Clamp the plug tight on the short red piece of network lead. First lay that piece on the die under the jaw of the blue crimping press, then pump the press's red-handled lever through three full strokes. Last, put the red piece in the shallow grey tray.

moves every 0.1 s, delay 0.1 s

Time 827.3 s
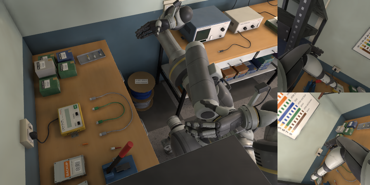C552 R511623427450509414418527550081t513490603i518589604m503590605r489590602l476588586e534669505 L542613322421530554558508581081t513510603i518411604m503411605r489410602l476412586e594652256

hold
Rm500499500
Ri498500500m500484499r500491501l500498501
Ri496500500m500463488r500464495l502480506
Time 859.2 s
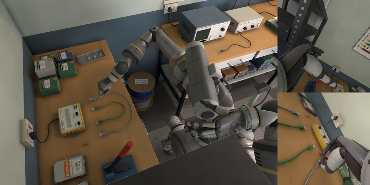C552 R446731433465593501429474434000t515531590i516545591m506538553r492535547l482535543e530678503 L542613322421530554558507581081t513510603i518411604m503411605r489410602l476412586e593652256

R475499550496519500500
R475499550496518500500
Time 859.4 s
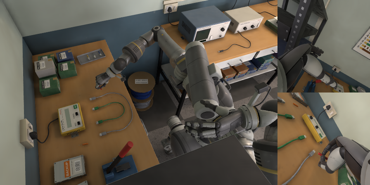C552 R441731444465594503421472446000t515531590i516545591m506538553r492535547l482535543e533679504 L542613322421530554558507581081t513510603i518411604m503411605r489410602l476412586e593652256

R475498549496518499500
R475499549496519498500
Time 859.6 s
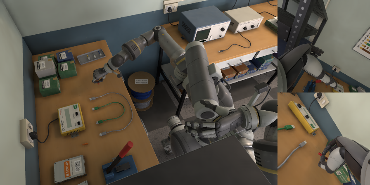C552 R435730455466594505414471458000t515531590i516545591m506538553r492535547l482535543e534678505 L542613322421530554558507581081t513510603i518411604m503411605r489410602l476412586e593652256

R475499549496519497500
R475499550496518497500
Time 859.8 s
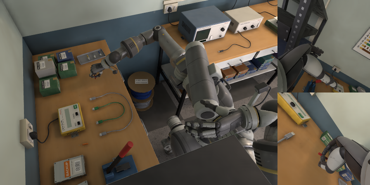C552 R430730465469595506408472472000t515531590i516545591m506538553r492535547l482535543e533678504 L542613322421530554558507581081t513510603i518411604m503411605r489410602l476412586e593652256

R475498550496518497500
R475499549496519497500t501506499i501493496r499501499
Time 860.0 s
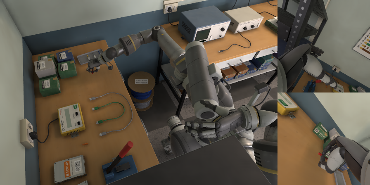C552 R424730477473596507405474486000t515531590i516545591m506538553r492535547l482535543e531678503 L542613322421530554558507581081t513510603i518411604m503411605r489410602l476412586e593652256

R475498549496519497500
R475499550496518497500
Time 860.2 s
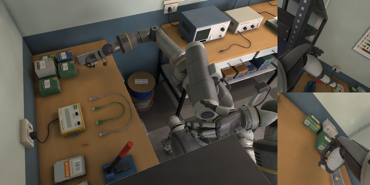C552 R419730487476597507403476501000t515532590i516545592m506538553r491536547l482535543e527678502 L542613322421530554558507581081t513510603i518411604m503411605r489410602l476412586e593652256

R475499550496518497500e475494488
R476499547496518498500e473492484
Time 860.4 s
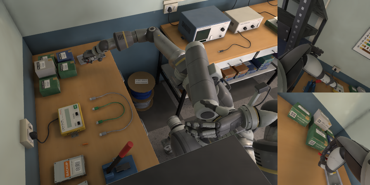C552 R413730498480598507403479514000t515532591i516545592m506538553r491536547l482535543e522677499 L542613322421530554558508581081t513510603i518411604m503411605r489410602l476412586e593652256

R476495545497517498500
R482499537498513498500
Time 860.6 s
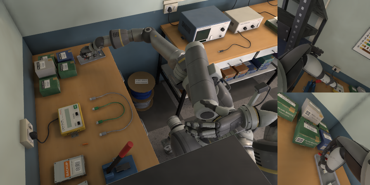C552 R408729508482598506406481528000t515532591i516545592m506538553r491536547l482535543e515675495 L542614322421530554558507581081t513510603i518411604m503411605r489410602l476412586e593652256

R488500525499509499500
R493500515499506499500
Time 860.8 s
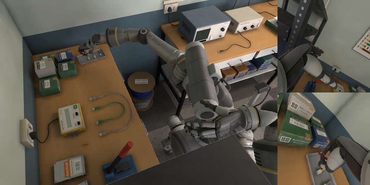C552 R405729514483598506408482535000t515532591i516545592m506538553r491536547l482535543e510675491 L542614322421530554558507581081t513510603i518411604m503411605r489410602l476412586e593652256

R497500506
hold
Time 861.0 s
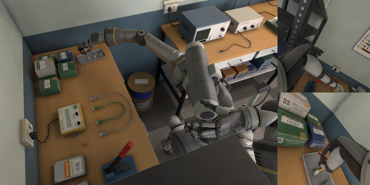C552 R404729515484599506409483537000t515532591i516545592m506538553r491536547l482535543e509675490 L542613322421530554558507581081t513510603i518411604m503411605r489410602l476412586e593652256

hold
hold
hold
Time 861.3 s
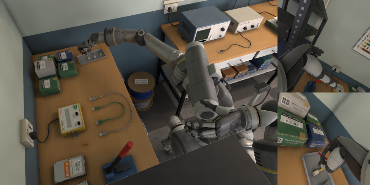C552 R405729515484599506409483537000t515532591i516545592m506538553r491536547l482535543e509675490 L542613322421530554558507581081t513510603i518411604m503411605r489410602l476412586e593652256

R499503500e500506500 L501499500
R499509500e500516502
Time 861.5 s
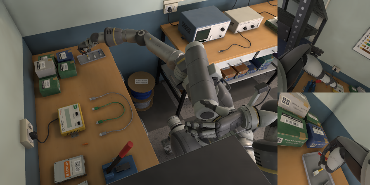C552 R404729515484599506409483537000t515532591i516545592m506538553r491536547l482535543e509676490 L543613322421530554558507581081t513510603i518411604m503411605r489410602l476412586e593652256

R500515501501500499500e501524504 L501499501e488500501
R500517500e502527505 L500499501e483500502
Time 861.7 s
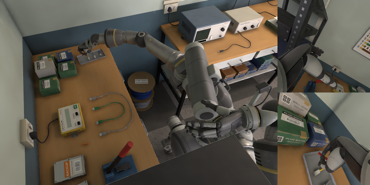C552 R405733515485599507408483537000t515532591i516545592m506538553r491536547l482535543e509682490 L543613322421530554558507581081t513510603i518411604m503411605r489410602l476412586e591652256

R499517500e502527505 Le481500502
R500515501e502525506 L501499500e481501503
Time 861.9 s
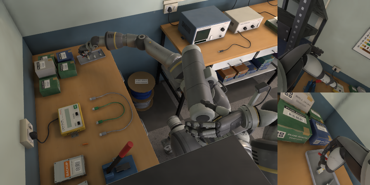C552 R405737516485599507408484537000t515532591i516545592m506538553r491536547l482535543e509688491 L543613322421530554558507581081t513510603i518411604m503411605r489410602l476412586e587652256

R500514500e502524506 L500500500e480502504
R499510500e502521505 L499500500e482501504
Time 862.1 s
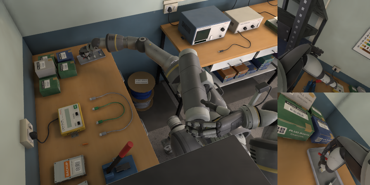C552 R405741515485599507408484537000t515532591i516545592m506538553r491536547l482535543e510693493 L542614322421530554558507581081t513510603i518411604m503411605r489410602l476412586e582653257

R500505500499500501500e502515504 L500500501e488501503
Re502510502 L501500500e494501502
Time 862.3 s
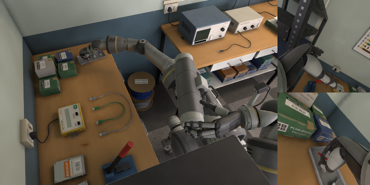C552 R404742516485599507408483537000t515532591i516545592m506538553r491536547l482535543e510697494 L542614322421530554558507581081t513510603i518411604m503411605r489410602l476412586e579653258

R500498500
R500499500 L500500500
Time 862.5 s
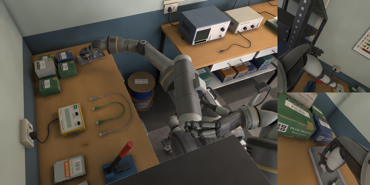C552 R404742515484599507409483537000t515532591i516545592m506538553r491536547l482535543e511698494 L543613322421530554558508581081t513510603i518411604m503411605r489410602l476412586e579653258

hold
hold
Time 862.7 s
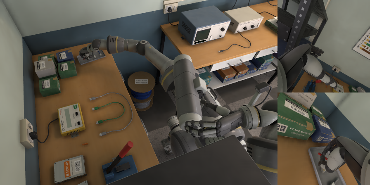C552 R405741516484599507409483537000t515532591i516545592m506538553r491536547l482535543e511698494 L543613322421530554558508581081t513510603i518411604m503411605r489410602l476412586e579653258

hold
R493504505500500501500
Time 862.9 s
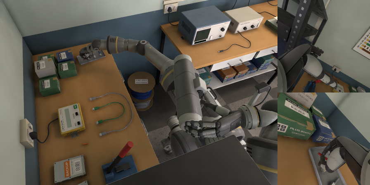C552 R404741516484599507409483537000t515532591i516545592m506538553r491536547l482535543e511698494 L542613322421530554558507581081t513510603i518411604m503411605r489410602l476412586e579653258

R486507510
R483511511t500505497i502492494
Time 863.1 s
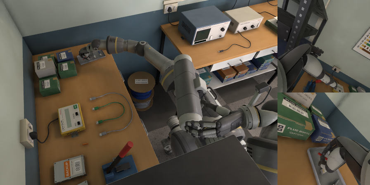C552 R401743518484598506409482537000t515532591i516545592m506538553r491536547l482535543e507700491 L543613322421530554558508581081t513510603i518411604m503411605r489410602l476412586e579653258

R484513510
R490513506
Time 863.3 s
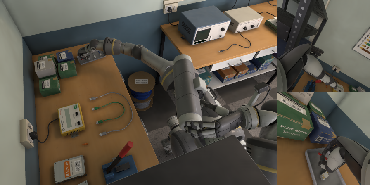C552 R398746520484598506409483537000t515531591i516545592m506538553r491536547l482535543e501703486 L542613322421530554558507581081t513510603i518411604m503411605r489410602l476412586e579653258

R496511502
R499506501
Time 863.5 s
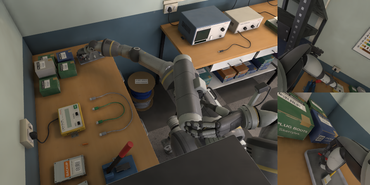C552 R397748520484598506409483537000t515531590i516545591m506538553r491536547l482535543e499704484 L542613322421530554558507581081t513510603i518411604m503411605r489410602l476412586e579653258

hold
hold
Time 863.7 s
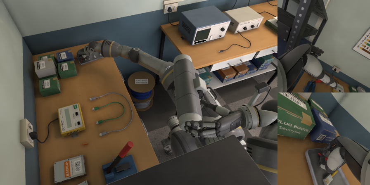C552 R397749520484598506409482537000t515531590i516545591m506538553r491536547l482535543e499705483 L542613322421530554558507581081t513510603i518411604m503411605r489410602l476412586e579653258

hold
Rt500503499i501496498
Rt500500501i500499500
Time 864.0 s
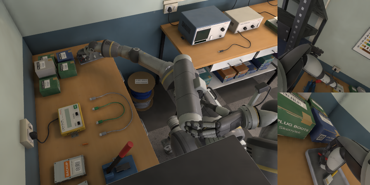C552 R397749520484598507409482537000t515531590i516545592m506538553r491536547l482535543e499705484 L542613322421530554558507581081t513510603i518411604m503411605r489410602l476412586e579653258

Rt500499500i500501500
hold
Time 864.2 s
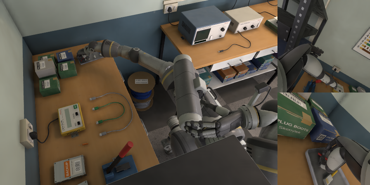C552 R397749520484598507409482537000t515531591i516545592m506538553r491536547l482535543e499705484 L542613322421530554558507581081t513510603i518411604m503411605r489410602l476412586e579653258

Rt500499499i500502499
Rt500496500i499505500m500499503r500500501l500500501
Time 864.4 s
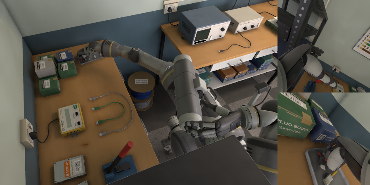C552 R397749520484598507409482537000t515530591i516546591m506538553r491536547l482535543e499705484 L542613322421530554558507581081t513510603i518411604m503411605r489410602l476412586e579653258

Rt500495500i499506500m500499506r500498505l501498505
Rt500497500m500498506r500499504l500499504
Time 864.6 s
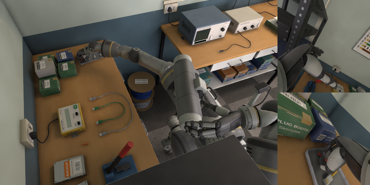C552 R397749520484598507409482537003t515528591i515550591m506537556r491535548l482534544e499705484 L542613322421530554558507581081t513510603i518411604m503411605r489410602l476412586e579653258

Rm499500505l501498503
Ri500501500m499500504r501498503l501499502
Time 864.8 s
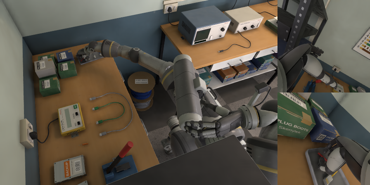C552 R397749520484598507409482537005t515526590i515552591m506536559r491535551l482533547e499705484 L542613322421530554558507581081t513510603i518411604m503411605r489410602l476412586e579653258

R500496500r501498503l501499502
R500487500m500500502l500500502
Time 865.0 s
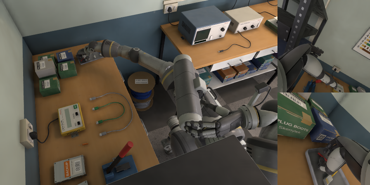C552 R397748520484598507409482537006t515526590i515552591m505536561r492533553l482532548e499704484 L542613322421530554558507581081t513510603i518411604m503411605r489410602l476412586e579653258

R502477499500500501500t500498500i500502500
R505471497501500502500r500501501l500500501
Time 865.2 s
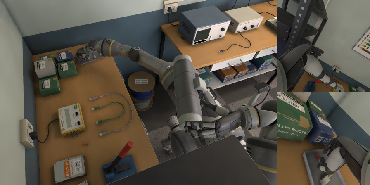C552 R397743520483598507409482537006t515526590i515553591m505536562r492533554l482533549e500703485 L542613322421530554558507581081t513510603i518411604m503411605r489410602l476412586e579653258

R510466495503500503500t499497500i499503500l500500501
R516462490505500505500t499494500i499506500
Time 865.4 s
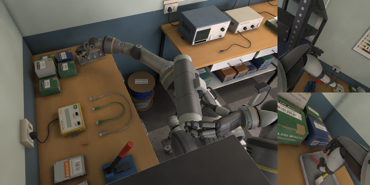C552 R399736519481598509409479536009t515524590i515554592m505536562r492533555l482532550e505700490 L542613322421530554558507581081t513510603i518411604m503411605r489410602l476412586e579653258

R519463488506500506500t499497500i499503500r500500501
R518468488505500506500t500495500i500505500
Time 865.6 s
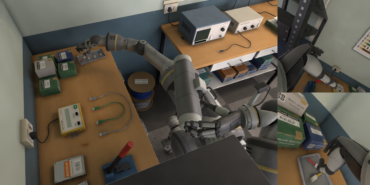C552 R403727517476596514411473535014t514521590i514558592m505536562r492533555l482533550e513694495 L542613322421530554558508581081t513510603i518411604m503411605r489410602l476412586e579653258

R513476490503500505500t500498500i500502500
R509483493502500503500t500495500i500505500
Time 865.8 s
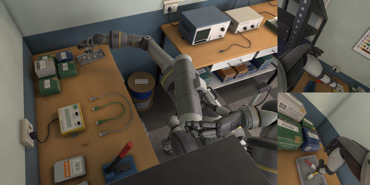C552 R406722515472595516412468535017t514519590i514560592m505536562r492533555l482533550e518690498 L542613322421530554558507581081t513510603i518411604m503411605r489410602l476412586e579653258

R506489496502500502500t499494500i499505500
hold
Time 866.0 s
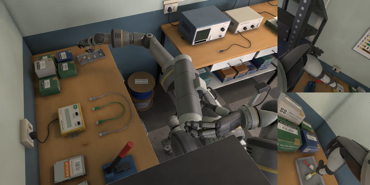C552 R407719514471594518412466534021t514516590i514563592m505536562r492533555l482533550e520688499 L542613322421530554558507581081t513510603i518411604m503411605r489410602l476412586e579653258

hold
Ri500501500
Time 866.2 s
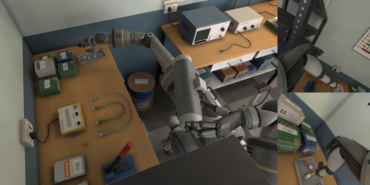C552 R408719514470594518412466534025t513514590i513565592m505536562r492533555l482533550e520687499 L542613322421530554558507581081t513510603i518411604m503411605r489410602l476412586e579653258

hold
hold
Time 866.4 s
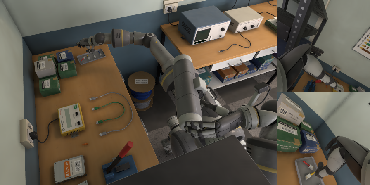C552 R408719514471594518412466534025t513513590i513565592m505536562r492533555l482533550e520687499 L542613322421530554558507581081t513510603i518411604m503411605r489410602l476412586e579653258

hold
hold
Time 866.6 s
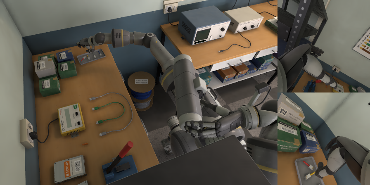C552 R408719514470594518412466534025t513513590i513565592m505536562r492533555l482533550e520687499 L542613322421530554558507581081t513510603i518411604m503411605r489410602l476412586e579653258

hold
hold
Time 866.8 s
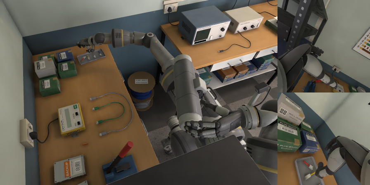C552 R408719514471594518412466534025t513513590i513565592m505536562r492533555l482533550e520687499 L542613322421530554558507581081t513510603i518411604m503411605r489410602l476412586e579653258

hold
hold
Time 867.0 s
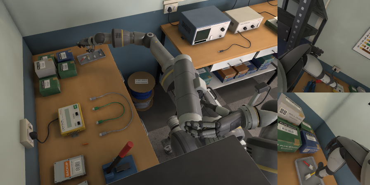C552 R408719514470594518412466534025t513513590i513565592m505536562r492533555l482533550e520687499 L542613322421530554558507581081t513510603i518411604m503411605r489410602l476412586e579653258

done
